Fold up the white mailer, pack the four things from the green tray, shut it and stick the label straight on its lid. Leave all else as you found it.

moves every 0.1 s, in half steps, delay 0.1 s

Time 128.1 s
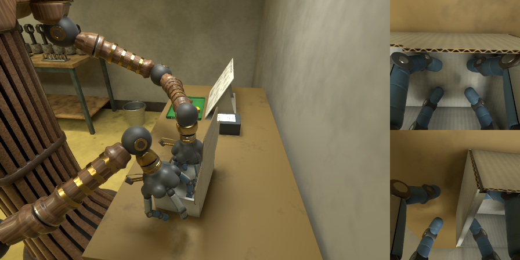C534 R482652361534594494577476559074t500453679i552509679m499546679r454500679e376621312 L492660408502600499448502586063t500540675i541498675m502457676r459498676e454588505

Ri479474492 Lt500509504m499496502r493501502
Ri479473492m499498499
Ri479473491m500499499
Ri480473491 Li507502503m499495502
Ri480474491m502502500
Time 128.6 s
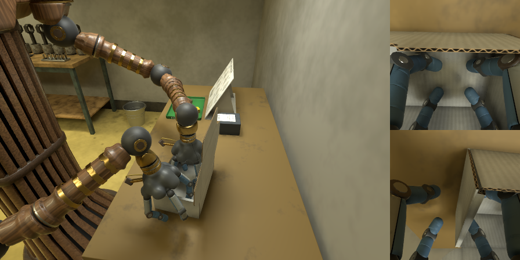C534 R482653361534594494577476559070t500453679i547502679m497543678r454500679e375621312 L492660407502600499448502586063t500539675i541498675m501457676r459499676e454588506

Ri482476492m502504501
hold
Ri485480493
R497500484
R495500479i486481494
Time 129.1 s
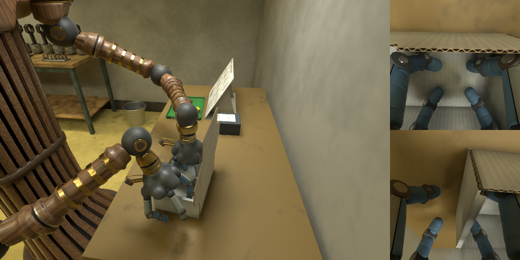C534 R482653360534594493577476559074t500453679i544497678m499546679r454500679e375621312 L492660408502600499448502586063t500539675i542498675m501457676r459499676e454588506

R494500476i486481494
R495500475i486481494
R496502475
R497502480i485478493
hold
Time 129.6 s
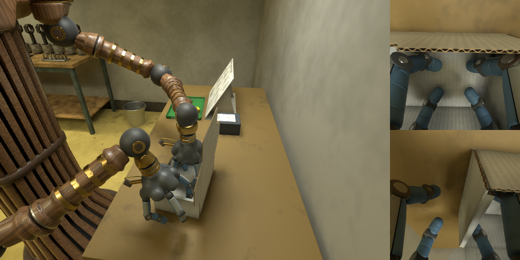C534 R481653359534594494577476559074t500453679i548502679m499546679r454500679e374621311 L492660408502600499448502586063t500539675i542498675m501456676r459498676e454588506

Ri483477493
hold
R499496485493500491500i483476492
R500484487489502477500i482476492
R502478488486504469500
R504474489487504465500i478480491
R509474488488504464500i475483489e452516497
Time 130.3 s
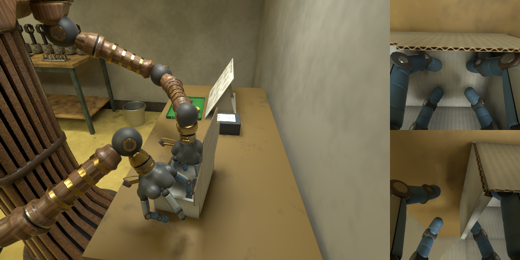C534 R482650359547588489576467557074t500453679i553495681m500547679r454500679e369624312 L492660408502600499448502586063t500539675i542498675m501456676r459498676e454588506

R510474485488504464500i471488489
R507478481494508470500i467494488
R503486480506514479500i465497487
R499494480514520486500i463499487
R497498480517524489500i463501487
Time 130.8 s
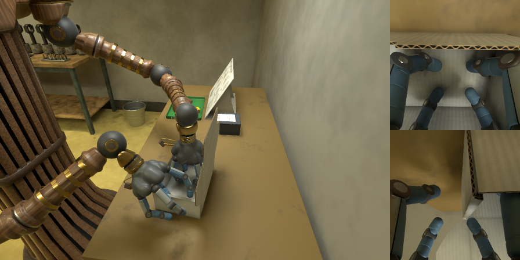C534 R484645358567572483569448550074t500453679i556485680m500547679r454500679e356630316 L492660407502600499448502585063t500539675i541498675m501456676r458499676e454588505

R498496482513518494500i463503487
R500496483503508497500i464505486
Ri465506486
Ri465507486
Ri465506487
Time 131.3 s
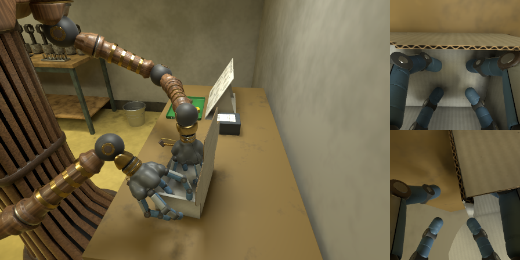C534 R484646357568571482572440536074t500453679i549489678m500547679r454500679e352634322 L492660407502600499448502585063t500539675i541498675m501456676r458499676e454588505

R504500484498500499500i466505487
R508510484i467502487
R508516484498500499500i469502487
R507518481i471503488m501498500
R506520479i474503490m503496500
